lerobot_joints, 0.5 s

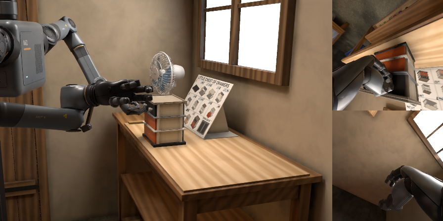R joints -1 73 -33 128 -52 -72 21, 518 -356 1098, 52 -85 12, 83 53 15, 50, tips 17 14 124, 27 80 125, 6 80 125, -13 40 67. L joints 43 105 -98 120 -57 -32 9, 489 398 922, 95 32 0, -17 52 84, 10, tips 17 -30 124, 24 -57 125, 6 -57 124, -13 -42 57. Torso joints 676. Base. Camera 590 -1274 1262, 1 98 -21, 100 0 1
{"right_j1.pos": -1.1, "right_j2.pos": 72.8, "right_j3.pos": -33.2, "right_j4.pos": 128.2, "right_j5.pos": -51.9, "right_j6.pos": -72.2, "right_j7.pos": 21.1, "right_grip.pos": 52, "right_thumb_x.pos": 17.0, "right_thumb_y.pos": 13.7, "right_thumb_z.pos": 123.6, "right_index_x.pos": 26.5, "right_index_y.pos": 79.8, "right_index_z.pos": 124.9, "right_middle_x.pos": 5.6, "right_middle_y.pos": 80.0, "right_middle_z.pos": 124.6, "right_ring_x.pos": -13.1, "right_ring_y.pos": 40.2, "right_ring_z.pos": 67.0, "left_j1.pos": 42.5, "left_j2.pos": 105.3, "left_j3.pos": -97.8, "left_j4.pos": 120.1, "left_j5.pos": -57.1, "left_j6.pos": -31.9, "left_j7.pos": 9.5, "left_grip.pos": 10, "left_thumb_x.pos": 16.6, "left_thumb_y.pos": -30.4, "left_thumb_z.pos": 123.8, "left_index_x.pos": 24.4, "left_index_y.pos": -57.3, "left_index_z.pos": 124.7, "left_middle_x.pos": 5.6, "left_middle_y.pos": -56.6, "left_middle_z.pos": 124.2, "left_ring_x.pos": -13.5, "left_ring_y.pos": -42.1, "left_ring_z.pos": 56.8, "t1.pos": 676.1, "forward.pos": 0.0, "left.pos": 0.0, "turn_left.pos": 0.0}

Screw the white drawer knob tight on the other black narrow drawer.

{"right_j1.pos": -1.1, "right_j2.pos": 72.9, "right_j3.pos": -33.1, "right_j4.pos": 128.2, "right_j5.pos": -51.8, "right_j6.pos": -72.2, "right_j7.pos": 21.1, "right_grip.pos": 52, "right_thumb_x.pos": 17.1, "right_thumb_y.pos": 13.6, "right_thumb_z.pos": 123.6, "right_index_x.pos": 26.6, "right_index_y.pos": 79.5, "right_index_z.pos": 124.9, "right_middle_x.pos": 5.6, "right_middle_y.pos": 80.4, "right_middle_z.pos": 124.6, "right_ring_x.pos": -13.1, "right_ring_y.pos": 40.2, "right_ring_z.pos": 67.1, "left_j1.pos": 54.8, "left_j2.pos": 94.3, "left_j3.pos": -109.6, "left_j4.pos": 130.1, "left_j5.pos": -10.5, "left_j6.pos": -65.2, "left_j7.pos": -65.0, "left_grip.pos": 0, "left_thumb_x.pos": 17.6, "left_thumb_y.pos": -41.5, "left_thumb_z.pos": 120.9, "left_index_x.pos": 23.4, "left_index_y.pos": -51.0, "left_index_z.pos": 122.7, "left_middle_x.pos": 5.6, "left_middle_y.pos": -52.5, "left_middle_z.pos": 122.3, "left_ring_x.pos": -13.3, "left_ring_y.pos": -41.7, "left_ring_z.pos": 57.1, "t1.pos": 675.3, "forward.pos": -0.1, "left.pos": 0.0, "turn_left.pos": 0.0}
